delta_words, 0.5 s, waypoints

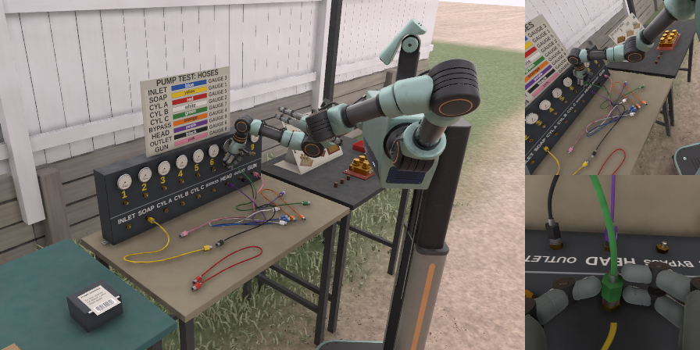R -119 823 1883, -24 95 17, -58 0 -82, 18, tips 0 -19 129, 12 16 130, -12 17 130. L 156 428 1287, -2 34 94, 91 40 -12, 126, tips 0 102 126, 12 -103 129, -12 -103 129. Base. Camera 981, 1 42 91, 100 -3 0

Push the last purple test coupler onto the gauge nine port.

R right 1 near 1 open 11t500495500i500506500m500507500 L near 1 tipaway 0t500500500i500500500m500500500 B500500500
